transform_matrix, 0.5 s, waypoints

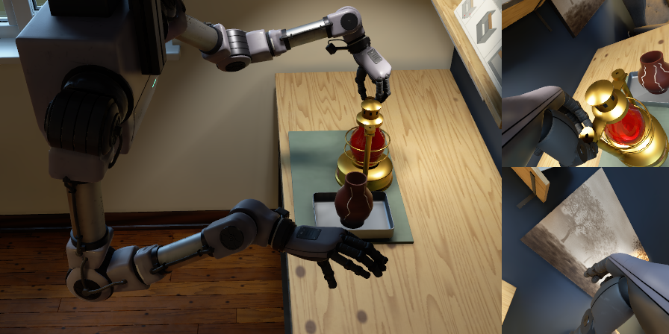R 505 -220 301, 65 -25 -72, 72 -12 69, 96, tips 15 -12 123, 26 105 124, 5 106 125, -16 106 122, -40 102 103. L 556 496 231, 0 0 -100, -81 59 0, 20, tips 16 -29 124, 22 -65 125, 5 -64 125, -12 -41 59, -27 -38 54. Base. Camera 430 -1086 1230, -10 78 -62, 99 11 -2
right matrix: 0.260 0.716 0.648 0.505 0.960 -0.120 -0.252 -0.220 -0.102 0.688 -0.718 0.301; gripper: 0.096; thumb: 0.015 -0.012 0.123; index: 0.026 0.105 0.124; middle: 0.005 0.106 0.125; ring: -0.016 0.106 0.122; little: -0.040 0.102 0.103
left matrix: -0.591 -0.807 0.000 0.556 -0.807 0.591 0.004 0.496 -0.003 0.003 -1.000 0.231; gripper: 0.020; thumb: 0.016 -0.029 0.124; index: 0.022 -0.065 0.125; middle: 0.005 -0.064 0.125; ring: -0.012 -0.041 0.059; little: -0.027 -0.038 0.054
base: 0.000 0.000 0.000

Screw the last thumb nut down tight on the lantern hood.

right matrix: 0.260 0.716 0.648 0.505 0.960 -0.121 -0.252 -0.221 -0.103 0.688 -0.719 0.301
left matrix: -0.144 -0.990 -0.003 0.555 -0.990 0.144 0.001 0.495 0.000 0.003 -1.000 0.233; gripper: 0.025; thumb: 0.016 -0.027 0.124; index: 0.022 -0.067 0.126; middle: 0.005 -0.066 0.125; ring: -0.011 -0.041 0.060; little: -0.027 -0.038 0.055
